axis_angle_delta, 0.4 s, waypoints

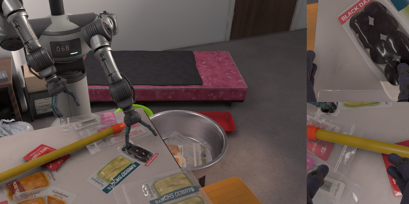R 404 -46 683, 45 30 -84, 55 -83 0, 63, tips 0 -37 96, 8 36 97, -8 36 97. L 503 159 575, 50 22 -84, -3 -96 -27, 83, tips 0 49 96, 8 -49 97, -8 -49 97. Camera 1243 -89 1242, -77 30 -55, 36 93 1

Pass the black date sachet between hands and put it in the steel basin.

right position: 0.0 0.0 0.0; gripper: 6.3; thumb: 0.0 0.0 0.0; index: 0.0 0.0 0.0; middle: 0.0 0.0 0.0
left position: -0.5 0.9 4.2; rotation: -0.83 0.53 -0.16 1.7; thumb: 0.0 -0.1 0.1; index: 0.0 0.1 0.0; middle: 0.0 0.1 0.0
